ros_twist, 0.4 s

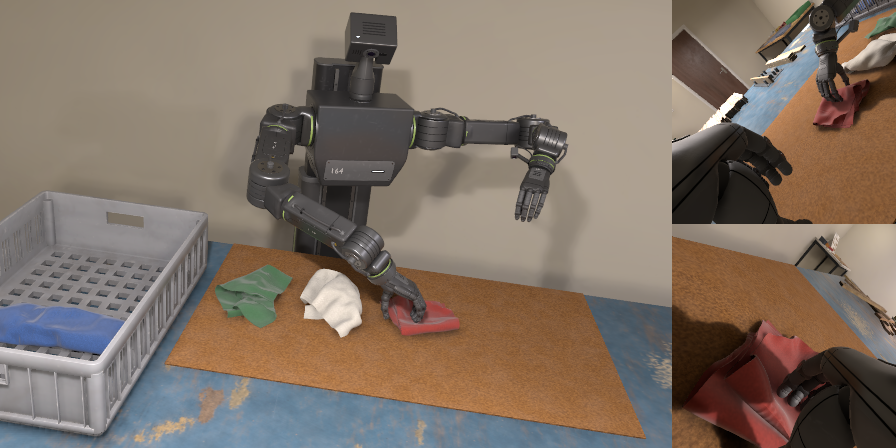R 600 -13 14, 0 6 -100, 10 99 6, 48, tips 12 8 104, 17 68 105, 3 69 105, -11 69 102, -23 70 92. L 447 323 187, 13 -11 -99, -78 61 -17, 40, tips 13 -13 104, 18 -66 105, 3 -65 105, -11 -66 102, -23 -68 92. Base. Camera 1806 -530 807, -87 25 -41, 23 97 10

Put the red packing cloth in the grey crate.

right_twist: {linear: {x: 0.000, y: 0.009, z: 0.001}, angular: {x: 0.04, y: 0.00, z: 0.00}}
right_gripper: {position: 0.025}
right_thumb: {thumb_x: 0.000, thumb_y: 0.005, thumb_z: 0.000}
right_index: {index_x: 0.000, index_y: -0.015, index_z: 0.000}
right_middle: {middle_x: 0.000, middle_y: -0.015, middle_z: 0.000}
right_ring: {ring_x: 0.000, ring_y: -0.016, ring_z: 0.000}
right_little: {little_x: 0.000, little_y: -0.017, little_z: 0.000}
left_twist: {linear: {x: 0.000, y: 0.000, z: 0.000}, angular: {x: 0.00, y: 0.00, z: 0.00}}
left_gripper: {position: 0.040}
left_thumb: {thumb_x: 0.000, thumb_y: 0.000, thumb_z: 0.000}
left_index: {index_x: 0.000, index_y: 0.000, index_z: 0.000}
left_middle: {middle_x: 0.000, middle_y: 0.000, middle_z: 0.000}
left_ring: {ring_x: 0.000, ring_y: 0.000, ring_z: 0.000}
left_little: {little_x: 0.000, little_y: 0.000, little_z: 0.000}
cmd_vel: {linear: {x: 0.000, y: 0.000}, angular: {z: 0.000}}
